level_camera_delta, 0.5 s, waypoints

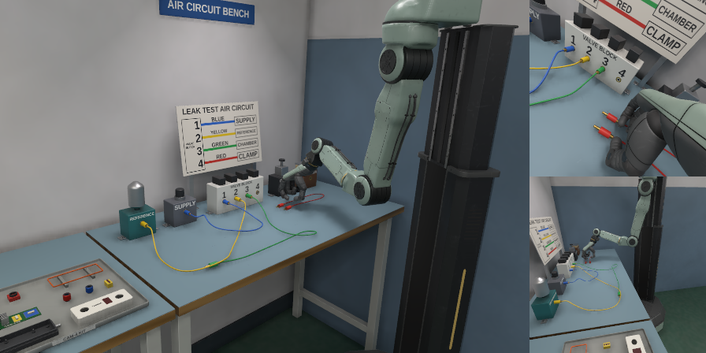R 130 561 1589, -1 98 -17, -75 11 65, 11, tips 22 35 129, 23 79 131, 8 52 90, -13 48 80. Base. Camera 1413, 1 28 96, 100 -3 0

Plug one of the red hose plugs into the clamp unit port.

R499526482507501509501t499499499i500500500m500501500r500500500 B500500500
